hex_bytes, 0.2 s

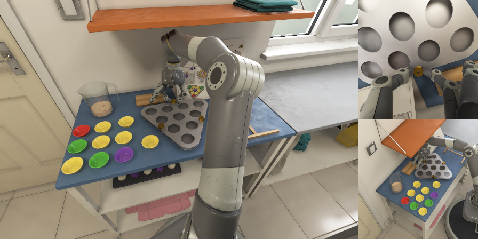R -30 492 698, -2 100 0, -99 -2 13, 21, tips 0 -23 175, 30 111 168, 0 22 178, -30 111 168. Base. Head -31 42. Camera 1300, 0 67 74, 100 0 0

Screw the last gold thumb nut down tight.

8038047F47FB802908F2B8007A681780085A7BA80089481F8008547C6800800800800800
